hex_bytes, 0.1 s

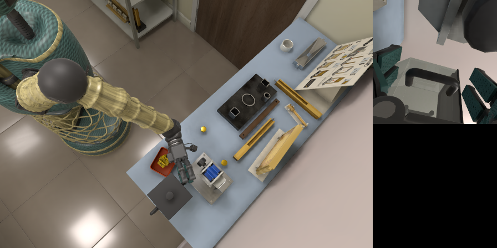R 58 953 94, 32 0 -95, 0 -100 0, 103. Base. Camera 1091, 5 94 33, 100 -5 0

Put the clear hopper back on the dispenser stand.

7FA7FB7FD800800800705800800800
